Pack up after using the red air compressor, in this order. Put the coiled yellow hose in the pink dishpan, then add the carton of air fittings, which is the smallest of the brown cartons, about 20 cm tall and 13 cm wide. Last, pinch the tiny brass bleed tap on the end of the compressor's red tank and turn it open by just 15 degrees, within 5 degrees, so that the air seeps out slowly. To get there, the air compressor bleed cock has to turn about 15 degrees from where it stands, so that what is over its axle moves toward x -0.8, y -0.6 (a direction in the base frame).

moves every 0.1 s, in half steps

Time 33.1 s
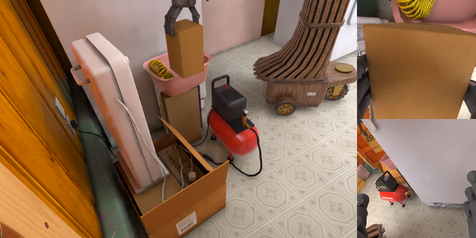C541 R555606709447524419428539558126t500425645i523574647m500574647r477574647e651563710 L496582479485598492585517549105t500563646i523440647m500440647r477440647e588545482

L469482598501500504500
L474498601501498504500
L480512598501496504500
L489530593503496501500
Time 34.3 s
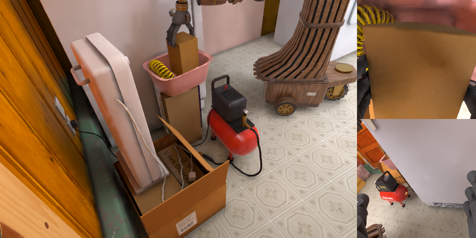C541 R555606709447524419428539558126t500425645i523574647m500574647r477574647e651563710 L492615524487599493582514555105t500563646i523441647m500441647r477440647e584565520

L500538500
L500522500
L502512499
L503504501
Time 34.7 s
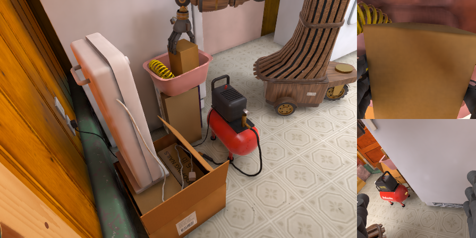C541 R555606709447524419428539558126t500425645i523574647m500574647r477574647e651563710 L492623524487599493583514555105t500563646i523441647m500441647r477440647e585566521

L501500502
hold
hold
hold
L502500499t500488502i500506501m500506501r500507501
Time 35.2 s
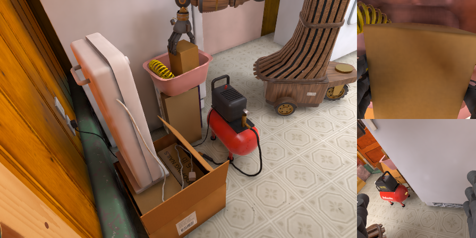C541 R555606709447524419428539558126t500425645i523574647m500574647r477574647e651563710 L492624524487599493583515555105t500563646i523440647m500440647r477440647e585566522

Lt500501500i500500501m500501500r500500501
Lt500501500i500498500m500498500r500498500
Lt500502500i500498500m500497500r500497500
Lt500503500i500497500m500496500r500497500
Lt500507500i500492500m500493500r500492500
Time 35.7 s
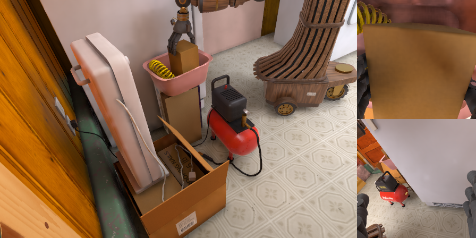C541 R555606709447524419428539558126t500425645i523574647m500574647r477574647e651563710 L492624524487599493583515555112t500567646i523437647m500437647r477437647e585566522

L500500500t500509500i500490500m500490500r500490500
Lr500493500
Li500496500r500496500
hold
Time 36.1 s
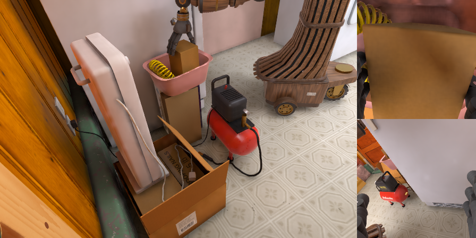C541 R555606709447524419428539558126t500425645i523574647m500574647r477574647e651563710 L492624524487599493582515555126t500575645i523427647m500427647r477427647e585566522

hold
Lt500499500
Lt500499499
hold
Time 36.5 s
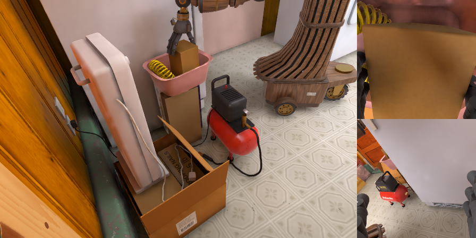C541 R555606709447524419428539558126t500425645i523574647m500574647r477574647e651563710 L492624524487599493582515555126t500575646i523427647m500427647r477426647e585566522

hold
L500490500t500501500
L500478500
L500458500
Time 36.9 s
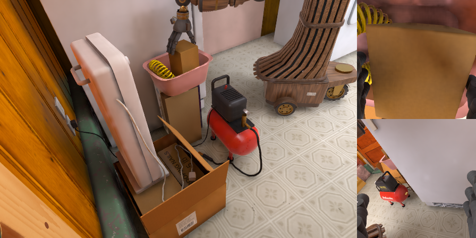C541 R555606709447524419428539558126t500425645i523574647m500574647r477574647e651563710 L492622524487599493582515555126t500575645i523427647m500427647r477426647e585566521

L504440501t500495500i500504500m500504500r500504500
L520428503497502503500t500488500i500511500m500512500r500512500
L543426506493504505500
L571444513488508508500t500490499i500510499m500510499r500510499
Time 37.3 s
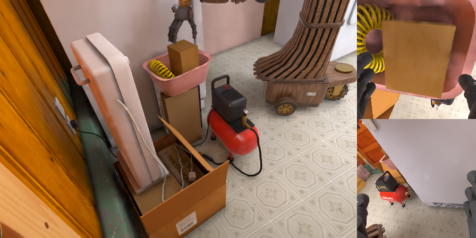C541 R555606709447524418428539558126t500425645i523574647m500574647r477574647e651563710 L496607525484598491583518553111t500566645i523436648m500437647r477437647e588567518

L590468519486510509500t500493499i500509499m500510499r500510499
L598500520485510505500t500494500i500510500m500511500r500511500
L597526521485510501500t500494500i500511500m500512500r500512500
L593544522485508495500t500493500i500512500m500513500r500513500
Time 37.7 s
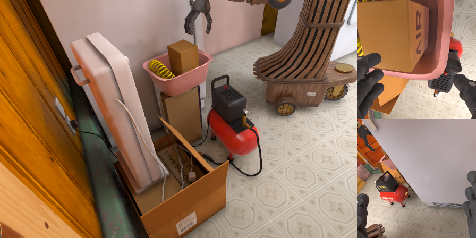C541 R555606709447524418428539558126t500425645i523574647m500574647r477574647e651563710 L517606529478596482586528544092t500559645i523447647m500449647r477449647e608576518

L589552523486508490500t500492500i500511500m500512500r500512500
L583558525487508488500t500491500i500511500m500511500r500511500
L576562524486506484500t500491500i500505500m500505500r500505500
L570570524486506479500t500490500i500505500m500504500r500504500
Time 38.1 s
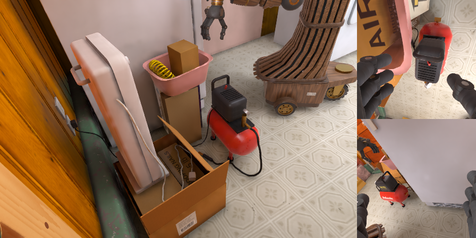C541 R555606709447524419428539558126t500425645i523574647m500574647r477574647e651563710 L535618534485595472590524536071t500550645i523460647m500462647r477462647e625582529

L562578525487506475500t500490500i500504500
L545586524484506474500t500490500r500502500
L527592522484508472500t500496500i500504500m500504500r500505500
L505590520485508471500t500498500i500501500m500501500r500501500
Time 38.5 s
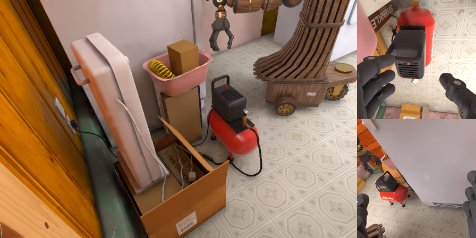C541 R555606709447524419428539558126t500425645i523574647m500574647r477574647e651563710 L546637539503592462595509529059t500540645i523464647m500464647r477464647e628583542

L485584518485506476500t500495499i500503499m500503500r500503500
L482564515489506483500t500497500i500500499m500499500r500499500
L486540509493504487500i500499500
L493520505496502495500
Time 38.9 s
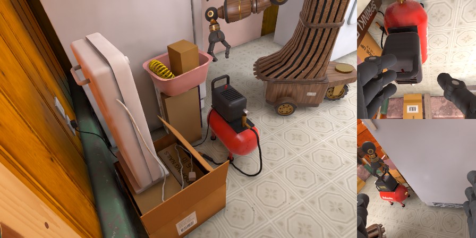C541 R555606709447524419428539558126t500425645i523574647m500574647r477574647e651563710 L543652542515587453597497525055t500538645i523465646m500465647r477465647e615580549

hold
hold
hold
L500500500
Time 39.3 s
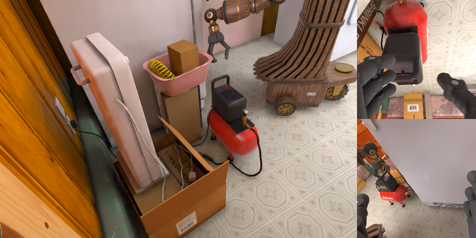C541 R555606709447524419428539558126t500425645i523574647m500574647r477574647e651563710 L543653542515587453597497524055t500537645i523464647m500464647r477465647e615580549

R500502500 L500504500
R500510500e500510500 L500510500e498510501
R500518500e500520500 L500518500e500520500
R500526500e503530501 L500526500e500530500
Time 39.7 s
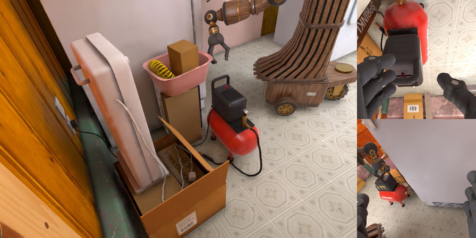C541 R555608709447524419428539558126t500425645i523574647m500574647r477574647e651565709 L543655542515587453597497524055t500537645i523464647m500464647r477465647e615582549

R500534500e503536501 L500532500e500536500
R500542500e500540500 L500540500e500540500
R500548500e495542498 L500548500e497540499
R500548500e495542498 L500550500e496540499
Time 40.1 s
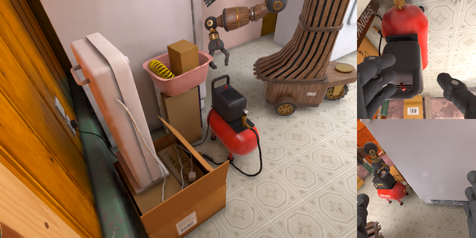C541 R555616709447524419428539558126t500425645i523574647m500574647r477574647e651574709 L543663542515587453597497524055t500537645i523464647m500464647r477465647e614591549

R500544500e497542499 L500546500e498540501
R500540500e500540500 L500540500e500540500
R500538500e500540500 L500538500e500540500
R500540500e500540500 L500540500e500540500
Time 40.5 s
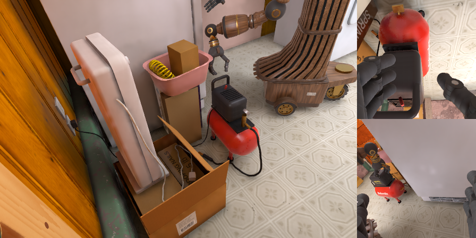C541 R555627709447524418428539558126t500425645i523574647m500574647r477574647e650583709 L543674542515587453597497524055t500537645i523464647m500464647r477465647e614600549

R502538499e502540499 L500538500e500540500
R502538499e502540499 L500538500e500540500
R500538500e500540500 L502538499e500540500
R500538500e500540500 L502536499e500540500
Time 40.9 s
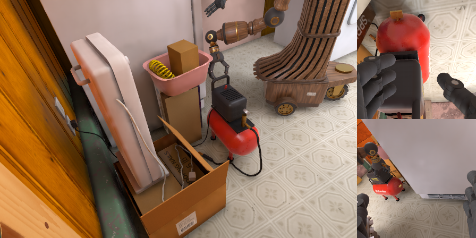C541 R555636709447524418428539558126t500425645i523574647m500574647r477574647e650592709 L543683542515587453597497524055t500537645i523464647m500464647r477465647e614609549

R500540500e500540500 L500538500e500540500
R500538500e500540500 L500540500e498540501
R500536500e503540501 L500538500e500540500
R500538500e500540500 L500538500e500540500
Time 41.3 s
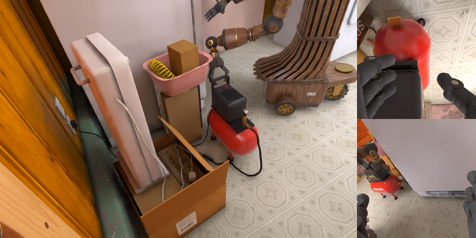C541 R555645709447524419428539558126t500425645i523574647m500574647r477574647e650601709 L543692542515587453597497524055t500537645i523464647m500464647r477465647e614618549

R500538500e500540500 L500538500e500540500
R500540500e500540500 L500540500e500540500
R500540500e500540500 L500540500e500540500
R500540500e500540500 L500540500e500540500
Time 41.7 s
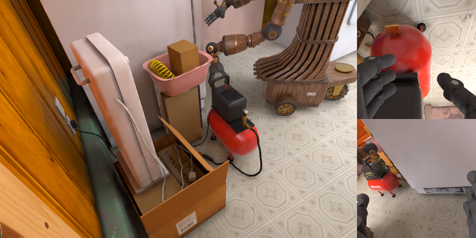C541 R555654709447524419428539558126t500425645i523574647m500574647r477574647e650610709 L543701542515587453597497524055t500537645i523464647m500464647r477465647e614627549

R500538500e500540500 L500538500e500540500
R502538499e503540501 L500536500e500540500
R502538499e502540499 L500538500e500540500
R500538500e500540500 L500540500e500540500
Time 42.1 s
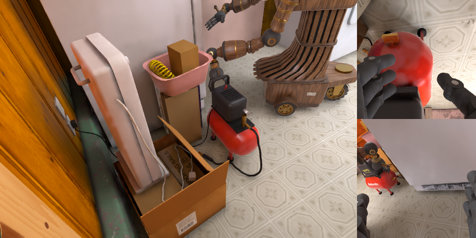C541 R555663709447524418428539558126t500425645i523574647m500574647r477574647e650619709 L543710542515587453597497524055t500537645i523464647m500464647r477465647e614635549

R500540500e498540501 L500540500e500540500
R500540500e500540500 L500540500e500540500
R500536500e502540499 L500538500e500540500
R500530500e505538502 L500532500e502540499
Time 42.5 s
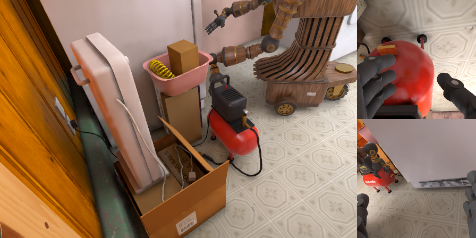C541 R555671709447524419428539558126t500425645i523574647m500574647r477574647e650628709 L543718542515587453597497524055t500537645i523464647m500464647r477465647e614644549

R500524500e508534504 L500522500e504538501
R500516500e505522502 L502514499e502524499
Re500508500 L502508499e500508500
L500502500
